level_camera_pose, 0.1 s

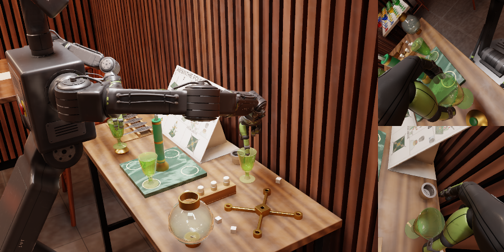R 148 718 1336, 0 100 1, 3 -1 100, 96, tips 15 -10 124, 24 102 126, 6 103 125, -10 40 66, -22 39 59. L -326 696 1527, 0 100 0, -30 0 95, 55, tips 15 -7 125, 24 -79 125, 6 -77 125, -10 -42 56, -22 -41 51. Base. Camera 858, -3 43 90, 100 7 0
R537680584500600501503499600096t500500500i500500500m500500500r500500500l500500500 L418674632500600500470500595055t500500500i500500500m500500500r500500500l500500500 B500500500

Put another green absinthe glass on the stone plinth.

Ri500502500l500500499 L427675620500600500473500596041t500491500i500504500m500504499r499500501l501501501
